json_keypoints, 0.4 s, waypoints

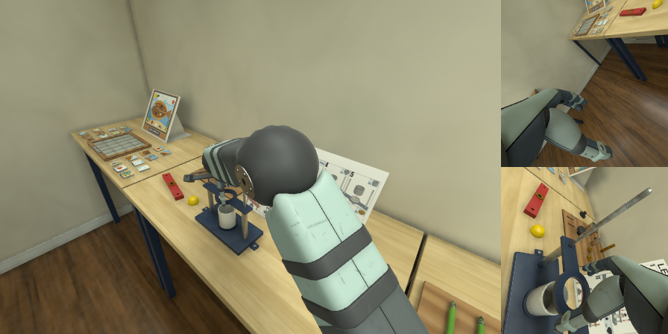R 635 -292 998, -2 -5 -100, 83 -55 1, 81, tips 13 -9 104, 20 86 105, 5 88 106, -9 34 55. L 424 271 1107, -1 0 -100, -100 -9 1, 72, tips 12 3 105, 20 -82 105, 6 -81 105, -8 -34 55. Base. Head -34 30. Camera 130 -49 1421, 72 -48 -51, -56 -83 0
{"right": {"points": [637.3, -286.1, 1118.3, 593.2, -264.0, 997.9, 677.0, -319.7, 999.1], "thumb": [12.8, -8.8, 103.5], "index": [20.1, 85.6, 105.5], "middle": [5.0, 87.8, 105.5], "ring": [-8.5, 33.5, 54.7]}, "left": {"points": [424.5, 270.9, 1226.5, 377.9, 266.6, 1106.9, 469.3, 274.5, 1106.1], "thumb": [12.5, 2.7, 104.7], "index": [20.4, -81.9, 105.4], "middle": [5.7, -81.4, 105.4], "ring": [-8.3, -34.0, 55.1]}, "base": [0.0, 0.0, 0.000], "head": [-0.589, 0.530]}

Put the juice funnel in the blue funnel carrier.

{"right": {"points": [592.3, -255.0, 1169.6, 547.5, -232.5, 1049.5, 633.4, -284.8, 1049.8], "thumb": [12.8, -8.4, 103.5], "index": [20.1, 87.5, 105.5], "middle": [4.9, 88.0, 105.5], "ring": [-8.5, 33.4, 55.0]}, "left": {"points": [423.9, 271.2, 1226.7, 377.2, 266.8, 1107.0, 468.8, 274.7, 1106.4], "index": [20.4, -82.1, 105.4], "middle": [5.6, -80.7, 105.4], "ring": [-8.2, -34.1, 54.5]}, "base": [0.0, -0.1, 0.000], "head": [-0.588, 0.530]}
